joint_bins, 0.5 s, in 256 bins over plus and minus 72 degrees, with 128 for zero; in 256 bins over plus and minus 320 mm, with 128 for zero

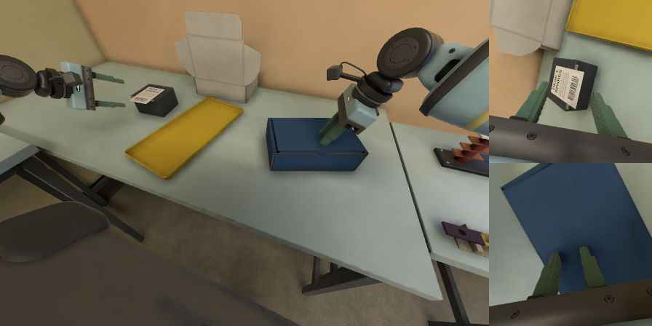R joints 132 18 -92 68 109 -79 -46, 624 -42 99, 0 32 -95, 100 9 3, 29. L joints 144 97 -106 92 112 -39 -109, 553 595 132, 83 -20 -52, -53 -4 -85, 60. Torso joints 296. Base. Head 22 49. Camera 220 29 393, 61 24 -76, 37 -93 0

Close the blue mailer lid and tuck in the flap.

128 127 130 124 128 125 125 67 128 128 128 128 128 128 128 139 128 128 128 128 128 128
